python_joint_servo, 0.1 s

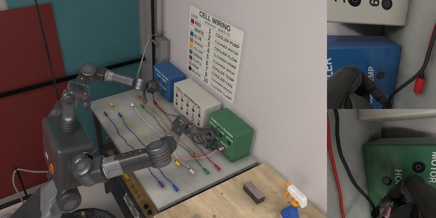R joints 121 29 -118 79 54 -67 30, 708 -268 53, 20 -68 -70, 96 29 0, 2, tips 15 33 124, 17 58 126, 6 44 67, -10 40 59, -21 40 54. L joints 127 39 -121 87 54 -66 29, 678 332 73, 18 68 -71, -97 25 -1, 4, tips 15 -32 125, 16 -56 126, 6 -45 62, -10 -43 56, -22 -43 50. Torso joints 172. Base. Camera -131 -1243 1215, 40 70 -59, 87 -49 0
right.servo_j([2.119, 0.506, -2.052, 1.383, 0.938, -1.164, 0.526])
right.gripper.move(0.002)
right.move_thumb(0.015, 0.033, 0.124)
right.move_index(0.017, 0.058, 0.126)
right.move_middle(0.006, 0.044, 0.067)
right.move_ring(-0.010, 0.040, 0.059)
right.move_little(-0.021, 0.040, 0.054)
left.servo_j([2.224, 0.672, -2.112, 1.518, 0.949, -1.160, 0.513])
left.gripper.move(0.004)
left.move_thumb(0.015, -0.032, 0.125)
left.move_index(0.016, -0.056, 0.126)
left.move_middle(0.006, -0.045, 0.062)
left.move_ring(-0.010, -0.043, 0.056)
left.move_little(-0.022, -0.043, 0.050)
torso.move(0.172)
base.move(0.000, 0.000, 0.000)

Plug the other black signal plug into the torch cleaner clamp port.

right.servo_j([2.170, 0.599, -2.042, 1.484, 0.960, -1.066, 0.405])
right.gripper.move(0.000)
right.move_thumb(0.017, 0.050, 0.119)
right.move_index(0.019, 0.042, 0.121)
right.move_middle(0.006, 0.044, 0.064)
right.move_ring(-0.010, 0.041, 0.058)
right.move_little(-0.021, 0.041, 0.052)
left.servo_j([2.254, 0.646, -2.094, 1.617, 0.967, -1.116, 0.487])
left.gripper.move(0.000)
left.move_thumb(0.018, -0.056, 0.116)
left.move_index(0.020, -0.032, 0.115)
left.move_middle(0.006, -0.045, 0.063)
left.move_ring(-0.010, -0.042, 0.056)
left.move_little(-0.022, -0.042, 0.051)
